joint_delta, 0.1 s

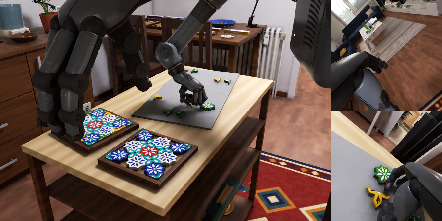R joints 71 70 -117 79 -50 73 24, 397 -332 798, 0 0 -100, -93 37 0, 10, tips 18 26 108, 25 62 109, 6 44 75, -13 40 66. L joints 68 124 -56 119 -98 85 -102, 428 443 1162, 0 1 -100, -49 -87 0, 96, tips 17 13 122, 29 -106 123, 6 -107 125, -18 -107 121. Torso joints 681. Base. Camera 315 716 1285, 16 -89 -44, -99 -17 -1

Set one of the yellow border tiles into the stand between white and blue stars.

R497496500496501498498494t500504500i500495500m500500500r500500500 B500500500
